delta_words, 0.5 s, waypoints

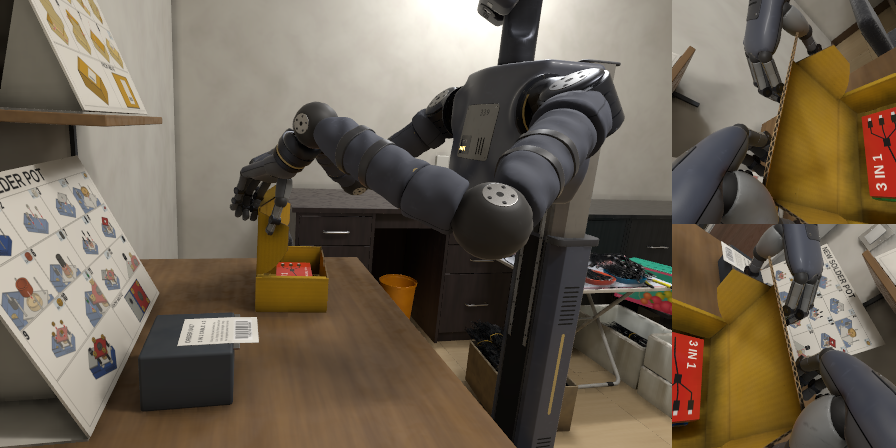R -148 181 959, -24 97 -2, -46 -13 -88, 61, tips 15 9 125, 21 84 126, 4 85 125, -13 85 122, -27 84 111. L -131 180 796, -24 97 -3, 61 13 -78, 59, tips 15 -10 124, 21 -84 125, 4 -85 125, -12 -85 122, -27 -84 111. Base. Camera 1133, 1 22 98, 100 -5 0

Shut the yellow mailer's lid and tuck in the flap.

R right 30 down 23 near 8 tipnear 8 ccw 4 tipleft 3 close 6t501505499i500497500m500498500r500495500l499498498 L right 28 down 22 away 13 tipaway 7 cw 4 tipleft 4 open 1t500500500i500500500m500500500r500500500l499496499 B500500500
